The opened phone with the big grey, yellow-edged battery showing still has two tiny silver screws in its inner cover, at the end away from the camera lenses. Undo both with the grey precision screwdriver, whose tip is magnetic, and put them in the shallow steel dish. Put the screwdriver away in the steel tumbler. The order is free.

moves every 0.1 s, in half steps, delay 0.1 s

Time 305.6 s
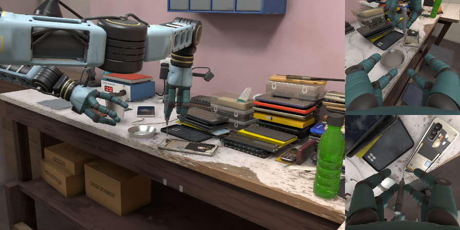C516 R502569498488599508503508400044t519470631i519530631m481509629r481486631e476516424 L461573507589542484482500402086t519552631i519449631m481482631r481518631e341538543

R481500481500654500500
R478500484502656501500
R474498489501656503500
R472498494501656503500
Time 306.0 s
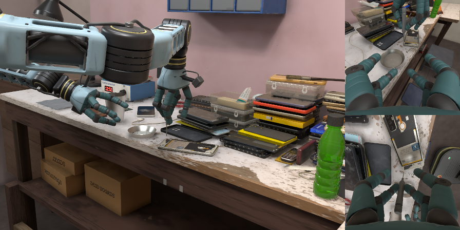C516 R500569495498599514429509431044t519470631i519530631m481509629r481486631e479519414 L461573507589542484482500402086t519552631i519449631m481482631r481518631e341538543

R470500500499654502500
R471500504499654502500
R471500511500654500500
R474498514500654500500
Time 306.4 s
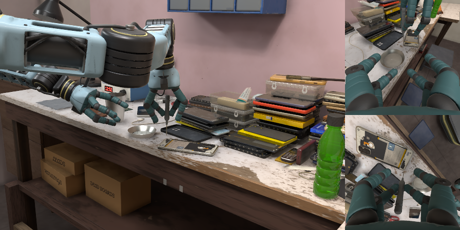C516 R496569495509599512401508506044t519470631i519530631m481509629r481486631e479520413 L461573507589542484482500402086t519552631i519449631m481482631r481518631e341538543

R478498520500654500500
R483498524500652500500
R488500521500632500500
R491500518500606500500
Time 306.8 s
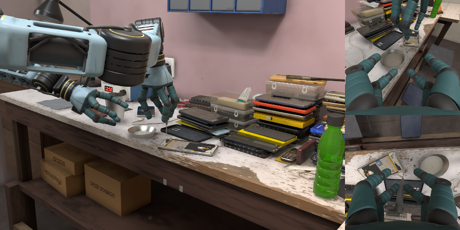C516 R493569498514599501437508577044t519470631i519530631m481509629r481486631e477521421 L461573507589542484483500402086t519552631i519449631m481482631r481518631e341538543

R494500511500568500500
hold
hold
hold
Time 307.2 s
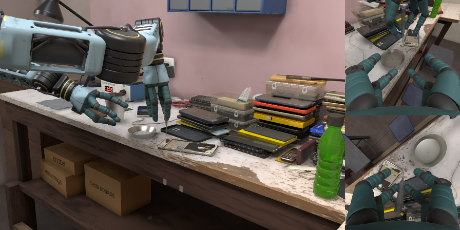C516 R492569500513599495479508597044t519470631i519530631m481509629r481486631e474521427 L461573507589542484483500402086t519552631i519449631m481482631r481518631e341538543

hold
hold
R499500491501500498500
R502500484
R501500479
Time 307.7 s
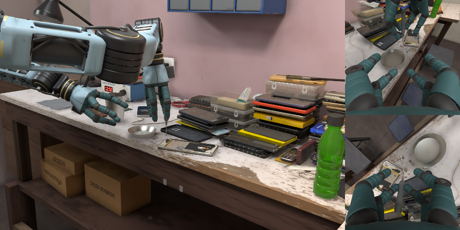C516 R492569500513599495480508598044t519470631i519530631m481509629r481486631e474521427 L461573507589542484483500402086t519552631i519449631m481482631r481518631e341538543

R502500482
R500502487
hold
R499502497
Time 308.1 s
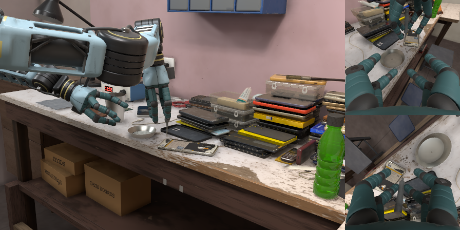C516 R492570497514599495480508598044t519470631i519530631m481509629r481486631e475521424 L461573507589542484483500402086t519552631i519449631m481482631r481518631e341538543

R499502497
R499504497
R498506499
R498506499
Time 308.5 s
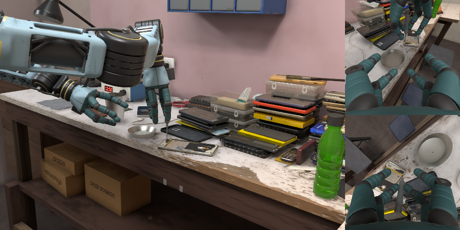C516 R492570497514599495480508598044t519470631i519530631m481509629r481486631e475522424 L461573507589542484483500402086t519552631i519449631m481482631r481518631e341538543

hold
hold
hold
R501506498
R499506496500490500500
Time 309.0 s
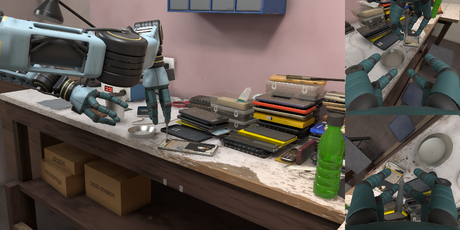C516 R492570497514599495480508598044t519470631i519530631m481509629r481486631e475522424 L461573507589542484483500402086t519552631i519449631m481482631r481518631e341538543

R500506494500478500500
R502504490500454500500
R502504488499436502500
R503504486499422502500
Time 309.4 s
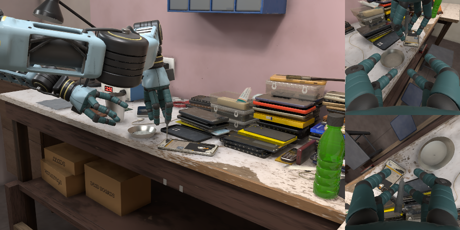C516 R493571497515599496471508595044t519470631i519530631m481509628r481486631e476522423 L461573507589542484483500402086t519552631i519449631m481482631r481518631e341538543

R505504485499414502500
R505504485500412500500
R509506486500410500500
R509506486500410500500
